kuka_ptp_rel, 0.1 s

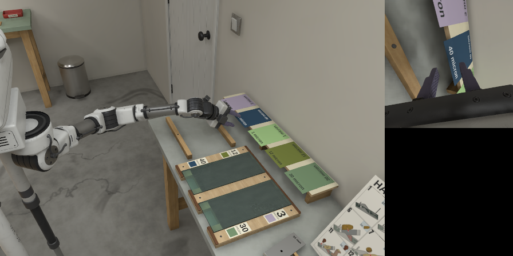R joints -52 71 77 80 -40 -47 56, 1007 137 905, 85 1 -52, 52 1 85, 42. Torso joints 604. Base. Camera 415 -829 1732, 30 73 -62, 93 -37 1

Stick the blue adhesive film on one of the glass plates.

PTP_REL {A1 0.64, A2 0.24, A3 -0.14, A4 -0.99, A5 -0.28, A6 0.30, A7 0.25}
